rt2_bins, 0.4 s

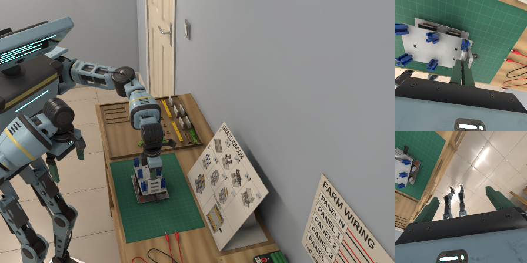R 459 -196 330, 0 0 -100, 0 -100 0, 110. L 605 81 126, 0 0 -100, 68 -73 0, 5. Base. Camera 1216 -944 1220, -32 74 -59, 91 42 5

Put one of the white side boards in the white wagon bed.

0 128 128 128 128 128 128 0 128 128 115 128 128 128 255 128 128 128
